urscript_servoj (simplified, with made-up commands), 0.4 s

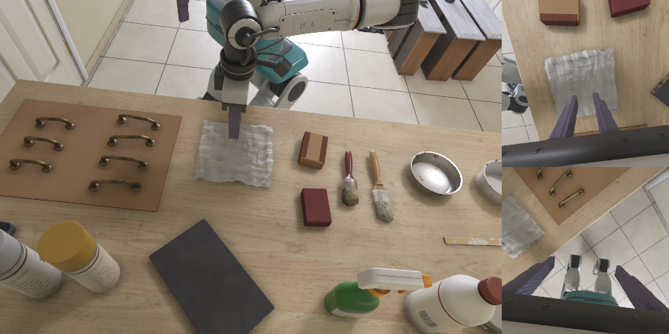R joints 136 -2 -97 70 -44 98 -107, 366 70 250, 0 0 -100, 0 -100 0, 128. L joints -22 121 29 103 118 -87 -19, 406 389 112, 0 0 -100, 71 70 0, 32. Torso joints 229. Camera 728 748 666, -41 -37 -83, -75 65 8
right: servoj([2.3773, -0.0410, -1.6984, 1.2285, -0.7593, 1.7018, -1.8698])
right: rq_move(0)
left: servoj([-0.3916, 2.1032, 0.4993, 1.8050, 2.0579, -1.5101, -0.3360])
left: rq_move(191)
set_torso([0.229])

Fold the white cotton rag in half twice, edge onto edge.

left: servoj([-0.4420, 2.1085, 0.4926, 1.7526, 2.0408, -1.4820, -0.3790])
